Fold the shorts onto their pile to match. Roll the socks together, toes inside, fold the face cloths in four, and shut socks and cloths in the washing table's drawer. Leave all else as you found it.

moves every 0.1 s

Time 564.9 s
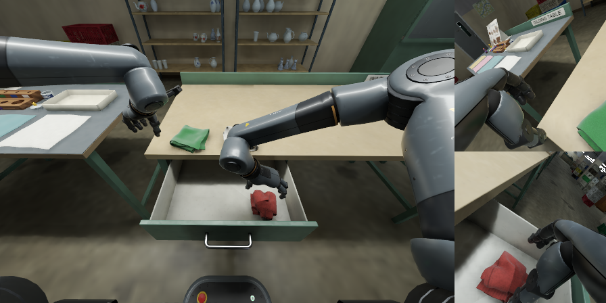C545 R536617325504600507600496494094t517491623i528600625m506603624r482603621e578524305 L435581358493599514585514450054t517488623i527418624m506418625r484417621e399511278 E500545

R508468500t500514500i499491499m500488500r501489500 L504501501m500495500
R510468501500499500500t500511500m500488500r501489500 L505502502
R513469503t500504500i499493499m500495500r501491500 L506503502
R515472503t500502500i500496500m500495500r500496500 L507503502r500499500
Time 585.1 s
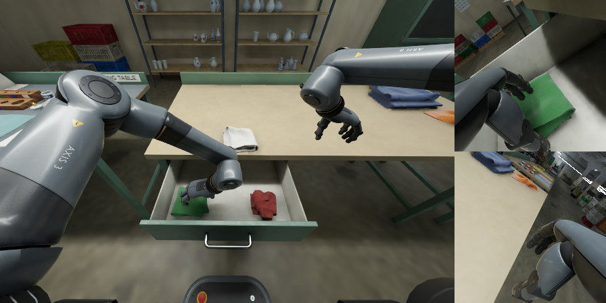C545 R592582353514599509599486503064t517506624i527587625m506587624r484587621e608514278 L475641326493599508600507501079t517502623i528405625m506406625r483405621e444532311 E500545

L497467500500502500500
R499500500 L496465500500503501500e491472490
R498500501 L494462500499504501500
R497499501e496496502 L492460501498504501500
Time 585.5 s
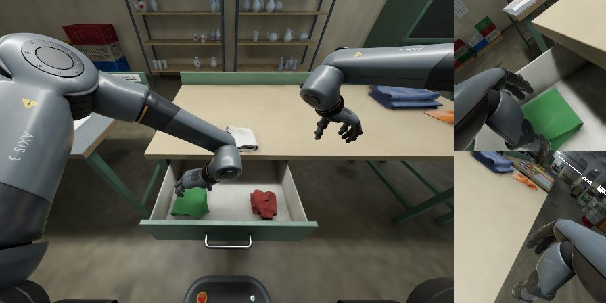C545 R592582353514599509599486503064t517506624i527587625m506587624r484587621e608514279 L473623326493599508600507496080t517502623i528405625m506405625r483405621e439520306 E500545

R495499501 L489460502499504501500
R493499501 L487461502499505501500
R492500502 L486463502499505501500
R491500502 L485466502499506501500
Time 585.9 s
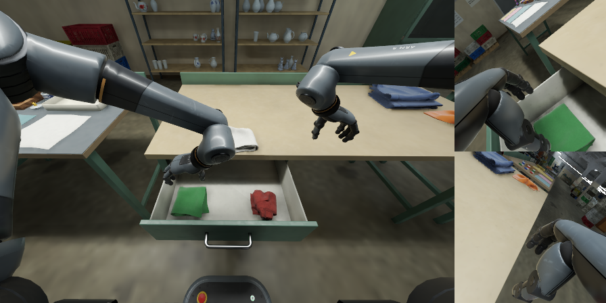C545 R590582354514599509599486503064t517506624i527587625m506587624r484587621e606513280 L469608326493599507599508490080t517502623i528405625m506405625r483405621e430510299 E500545

R489500503 L482471503498508501500
R485500503 L480475504498510500500
R478501505 L476477504498512500500
R471502506 L472478505498514500500
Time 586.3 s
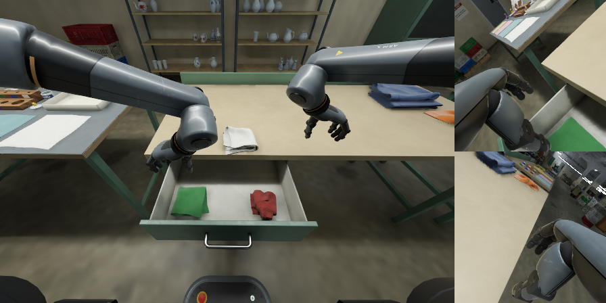C545 R582582356514599509599486503064t517506624i527587625m506587624r484587621e602512285 L459594328494600505596507474080t517502623i528405625m506405625r483405621e417504288 E500545

R465503508500499500500 L468480507498515500500
R460504509 L466482508498515500500e463500464
R456504510 L465484508499514500500
R455505510 L466486508499514500500
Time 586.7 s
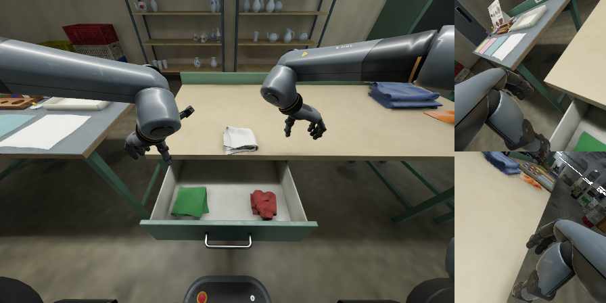C545 R568583359514599509599486503064t517506624i527587625m506587624r484587621e591513294 L447587331496600504589506455080t517502623i528405625m506405625r483405621e401505273 E500545

R456505510 L467488509498515500500
R457505509 L469491509498515500500
R460505509501499501500 L473494509499513500500
R463506509 L475495508499513500500
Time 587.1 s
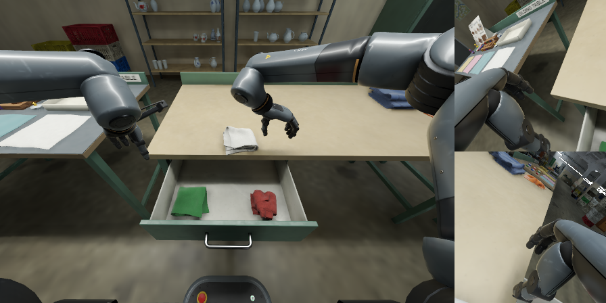C545 R546586364514599509599486504064t517506624i527587625m506587624r484587621e577516303 L432582335498600502575503434080t517502623i528405625m506405625r483405621e388513258 E500545

R464506509e467507512 L477496509499512500500
R464507509e465507510 L478497510499512500500
R464508509e466511509 L479498510499512500500
R465509509 L480498510500511499500
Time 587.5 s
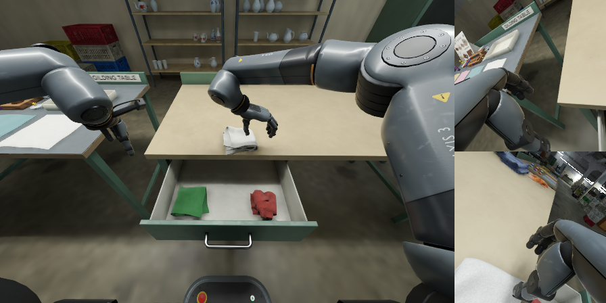C545 R530589368513599509599486504064t517506624i527587625m506587624r484587621e562520307 L422580340498600501561502421080t517502623i528405625m506405625r483405621e383520249 E500545

R466509509 L482498510500511499500
R467509508 L483498510500511500500
R468509508 L485498510499510500500
R470509508 L486498510499510500500
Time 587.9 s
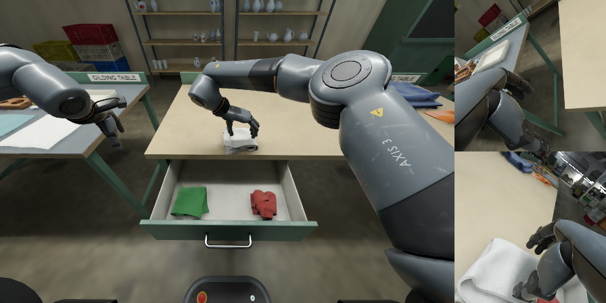C545 R515593372513599509599486504064t517506624i527587625m506587624r484587621e547527309 L414579344499600500547500412080t517502623i528405625m506405625r483405621e381524245 E500545

R471509508 L487499509500509499500
R473508506 L488500508500508499500
R484505503 L493500505500505500500
hold
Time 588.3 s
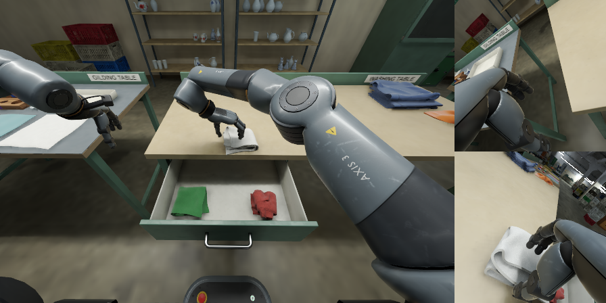C545 R505596374513599509599486504064t517506624i527587625m506587624r484587621e535535308 L410579348500600499537499407080t517502623i528405625m506405625r483405621e381526244 E500545

R501500501 L501499500
hold
hold
R500504499
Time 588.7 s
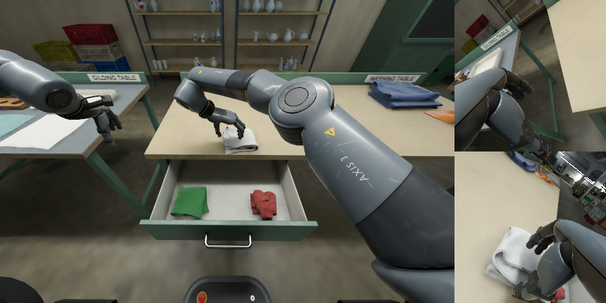C545 R505596374513599509599486504064t517506624i527587625m506587624r484587621e534535308 L410579348500600500537500407080t517502623i528405625m506405625r483405621e380526244 E500545

R501507499
R502509499
R502509499500500501500
R501509499
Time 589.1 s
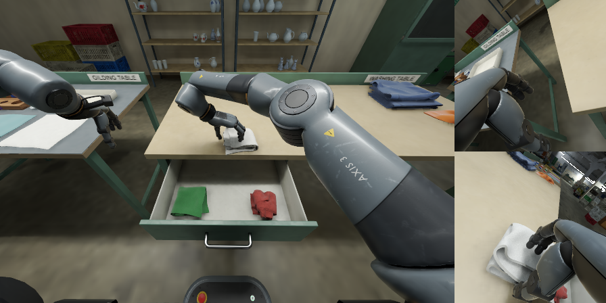C545 R505600374513599509599487504064t517506624i527587625m506587624r484587621e535536309 L410579348500600500537500407080t517502623i528405625m506405625r483405621e380526244 E500545

R501509500
R501509500
R501508499
R501506499
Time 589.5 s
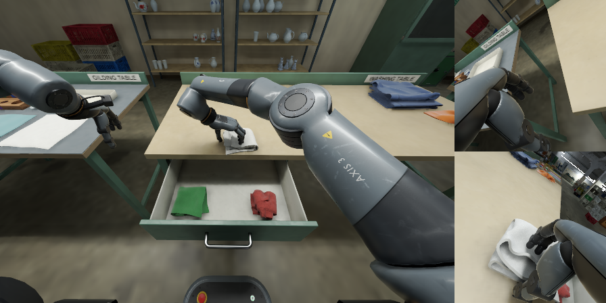C545 R506603374513599509599487504064t517506624i527587625m506587624r484587621e535538309 L410579348500600500537500407080t517502623i528405625m506405625r483405621e380526244 E500545

hold
hold
R502503500t500504500i500495500m500495501r500495500
R503503500
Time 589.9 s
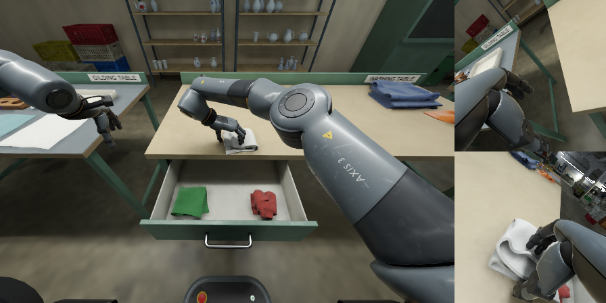C545 R506603374513599509599486504060t517508624i527585625m506585624r484585621e535538309 L410579348500600500537500407080t517502623i528405625m506405625r483405621e380526244 E500545

R504503500500500500500t500504500i500495500m500495500r500495500
R503503500500500499500t500504500i500495500m500495500r500495500
R503503501t500504500i500495500m500495500r500495500
R503503500500500499500t500504500i500495500m500495500r500495500
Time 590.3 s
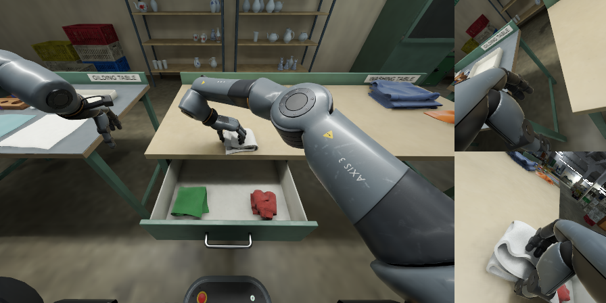C545 R508603374515598509599485504050t517513624i526579625m506579624r484580621e536538309 L410579348500600500537500407080t517502623i528405625m506405625r483405621e380526244 E500545

R504503500t500504500i500495500m500495500r500495500
R503503500500500499500t500504500i500495500m500495500r500495500
R503503500500500499500t500504500i500495500r500495500
R503503500500500499500t500504500i500495500m500496501r500495500
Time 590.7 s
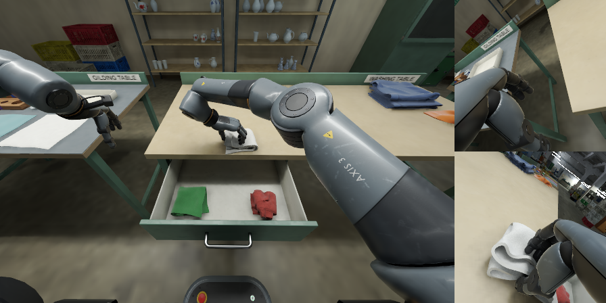C545 R509603374518598510598482504041t517517624i526574625m506574624r485574621e536537309 L410579348500600500537500407080t517502623i528405625m506405625r483405621e380526244 E500545

R503503501500500498500t500504500i500495500m500496501r500495500
R503503501500500498500t500505500i499495500m500496501r500495500
R503503500500500497500t500505500i499494500m500495500r500495500
R503503500500500497500t500505500i499494500m500495500r500495500
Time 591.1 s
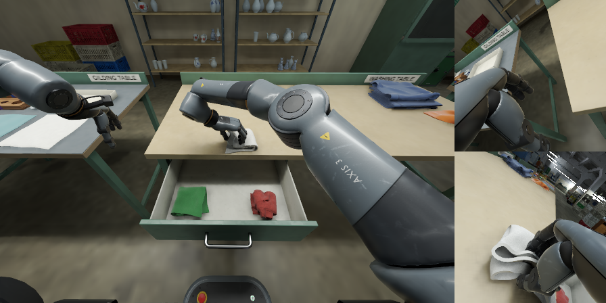C545 R510603374522597510597477504030t517521624i525568625m506568624r485568621e535538309 L410579348500600500537500407080t517502623i528405625m506405625r483405621e380526244 E500545

R503503500500500497500t500505500i499494500m500495500r500495500
R504503500500500498500t500505500i499494500r500495500
R504503501500500499500t500506499i499493499m500496500r500495500
R504503501t500506499i499493499m500496500r500495500
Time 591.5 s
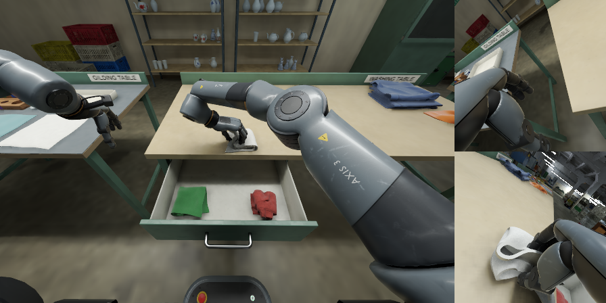C545 R512603374525596510597475504023t517524624i525563625m506564624r486564621e534538309 L410579348500600500537500407080t517502623i528405625m506405625r483405621e380526244 E500545

R504503500t500507499i499492499m500496500r500495500
R504502500500500500500t500501500m500496501r500495500
Ri499492499m500496500r500495500
Ri500498499m500495500r500495500
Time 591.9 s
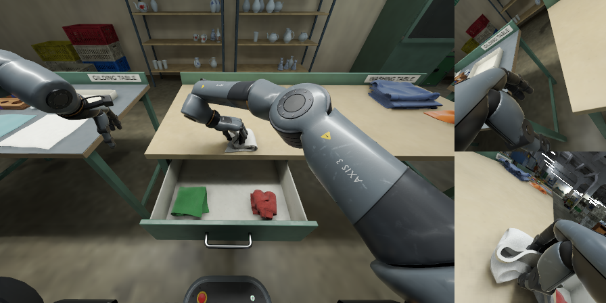C545 R513602374525596510597474504020t516523624i524558626m506559625r486558621e535538309 L410579348500600500537500407080t517502623i528405625m506405625r483405621e380526244 E500545

Rm500495500r500495500
Ri500499499m500495500r500495500
Rt502511499i500495499m500498499r500495500
R500504501t503525494i499487496m500494497
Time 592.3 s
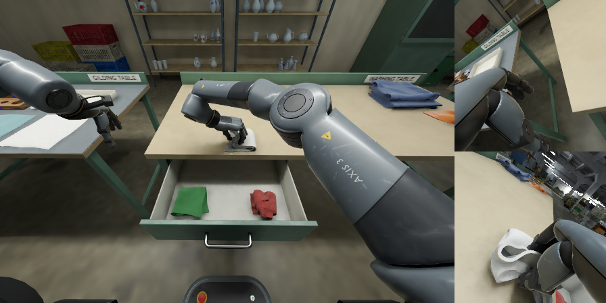C545 R513602374525596510597474504018t516524624i524558625m506558625r487554622e536538309 L410579348500600500537500407080t517502623i528405625m506405625r483405621e380526244 E500545

Rt504537487i498480492m500491495
Rt505539484i498478490m500488495r500496499
Rm500488495r501493497
Ri498479490
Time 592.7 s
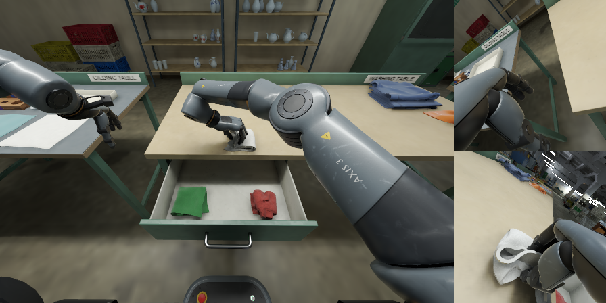C545 R513602374525596510597474504010t515529623i524555624m506556624r487553622e535538309 L410579348500600500537500407080t517502623i528405625m506405625r483405621e380526244 E500545

Rt506536484i498478490m500488495r501493497
Rt506537484
R501501500m500487495
R504495500499500502500i498477490
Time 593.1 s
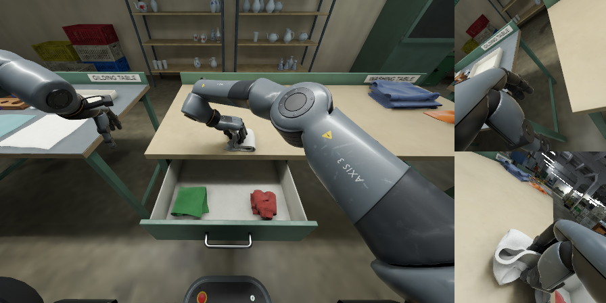C545 R513602374525596510597475504009t514529623i524555625m506555625r487552621e536537309 L410579348500600500537500407080t517502623i528405625m506405625r483405621e380526244 E500545

R506489500499500503500t507538483m500487494
R507484500500500503500i498477489m500487494
R508481500500500503500t507539483i498477489
R507479500500500503500m500487494r500495498
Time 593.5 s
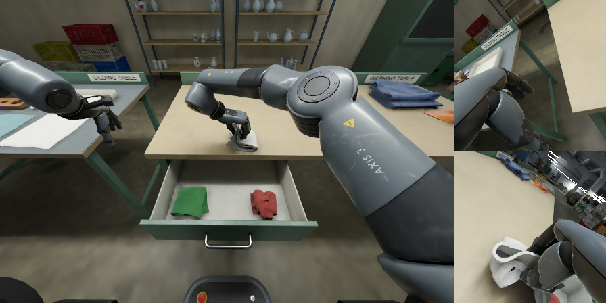C545 R516594374520597510598479504008t514529624i524553625m506554625r487551621e541531309 L410579348500600500537500407080t517502623i528405625m506405625r483405621e380526244 E500545

R506479499500501503500t507540483
R506479497i498477490m500487494
R506478496499501502500t507541482i498477489r500495498
R506479495i498476489m500486494e508482495
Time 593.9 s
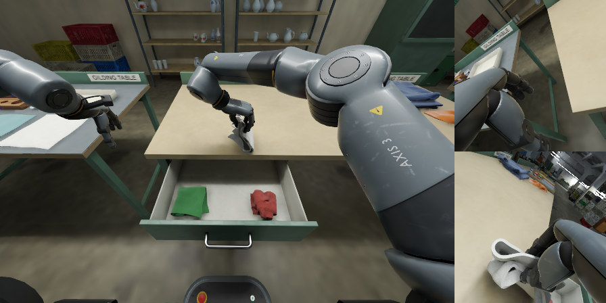C545 R519585373517598509598483503008t514528624i524552625m506553625r487550621e547525308 L410579348500600500537500407080t517502623i528405625m506405625r483405621e380526244 E500545

R505480494500501502500t507542482e505478493
R504481494r500495498e503479492
R504481494500501502500t507543481i498477488m500486493e505482492
R503483494t508544481
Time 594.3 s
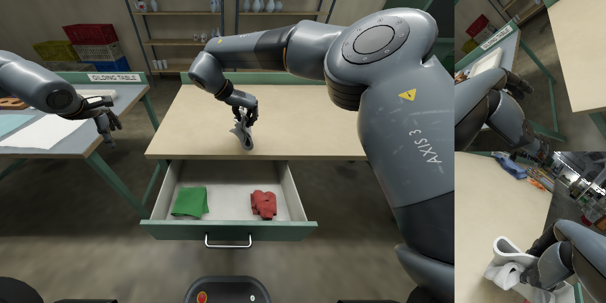C545 R520577370514599509599485502007t514528624i524551625m506552626r487549621e549516305 L410579348500600500537500407080t517502623i528405625m506405625r483405621e380526244 E500545

R503488495499500501500i498477488
Rr500495497
hold
R500500500
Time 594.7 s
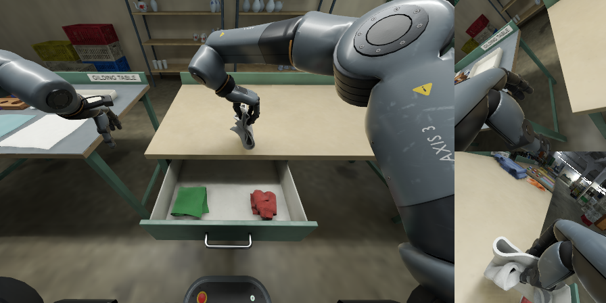C545 R521575369514599508599486503007t514528625i524551625m506552626r487549621e550514304 L410579348500600500537500407080t517502623i528405625m506405625r483405621e380526244 E500545

hold
Rr500496498
hold
hold
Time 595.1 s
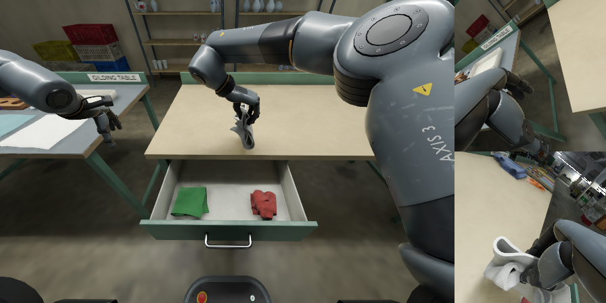C545 R521575369514599508599486503007t514528625i524551625m506552626r487549621e550514304 L410579348500600500537500407080t517502623i528405625m506405625r483405621e380526244 E500545

hold
hold
hold
hold
